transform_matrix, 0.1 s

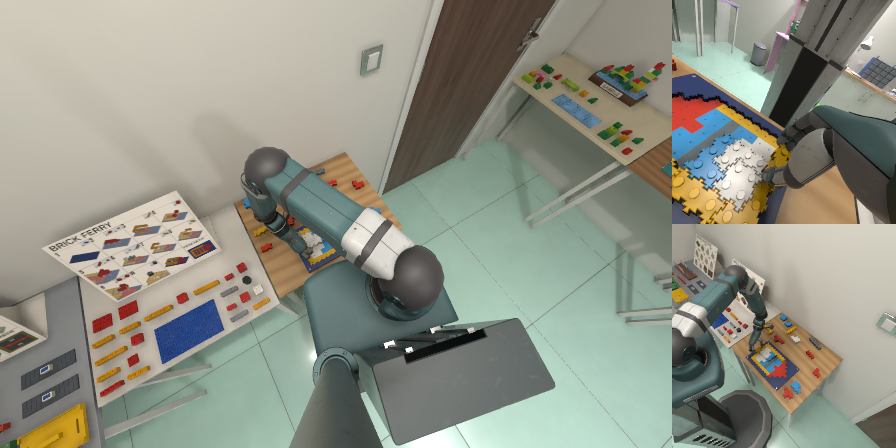R 348 183 58, 7 -26 -96, -95 -31 2, 38, tips 17 17 125, 21 71 125, 4 70 126. Base. Camera -2 157 994, 40 -11 -91, -27 -96 0
matrix: 0.299 -0.952 0.067 0.348 -0.916 -0.305 -0.261 0.183 0.269 0.017 -0.963 0.058; gripper: 0.038; thumb: 0.017 0.017 0.125; index: 0.021 0.071 0.125; middle: 0.004 0.070 0.126
base: 0.000 0.000 0.000

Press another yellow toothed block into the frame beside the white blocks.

matrix: 0.298 -0.952 0.066 0.348 -0.916 -0.305 -0.260 0.184 0.268 0.017 -0.963 0.054; gripper: 0.024; thumb: 0.017 0.031 0.123; index: 0.021 0.066 0.125; middle: 0.005 0.062 0.123
